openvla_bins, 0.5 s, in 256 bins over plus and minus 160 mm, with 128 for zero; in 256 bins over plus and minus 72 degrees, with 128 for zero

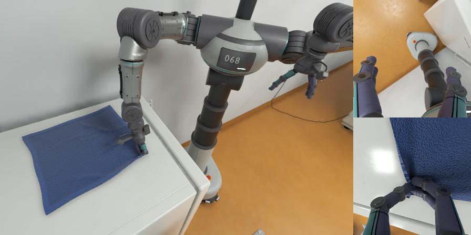R -119 123 607, 8 84 53, -63 -37 68, 0, tips 0 -5 93, 8 5 95, -8 5 94. L 314 -74 475, -9 71 70, -98 -21 8, 83, tips 0 50 96, 8 -49 97, -8 -49 97. Camera 537, 9 -71 -70

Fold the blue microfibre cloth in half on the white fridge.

153 123 121 128 129 127 1 128 129 128 128 127 128 128 127 128 128 128 128 128 128 128 255 128 128 128 128 128 128 128 128 128
